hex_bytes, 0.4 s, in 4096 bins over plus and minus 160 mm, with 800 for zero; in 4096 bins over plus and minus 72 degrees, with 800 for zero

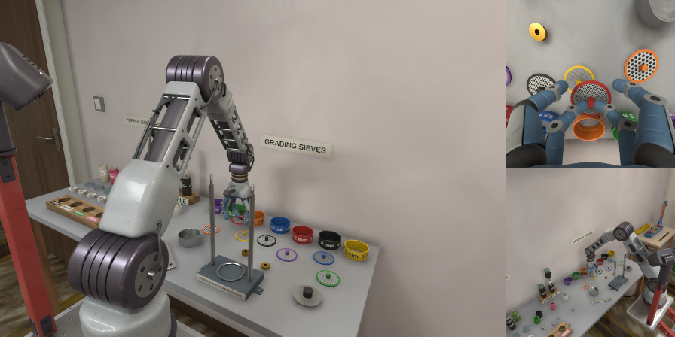R -39 523 972, -1 100 0, -87 -1 49, 65, tips 18 -41 147, 18 41 146, -18 11 147, -18 -12 147. Base. Camera 599, 1 32 95, 100 -3 0

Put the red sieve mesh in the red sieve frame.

6583AF8028008008007B1800800800800800800800800800800800800800800800
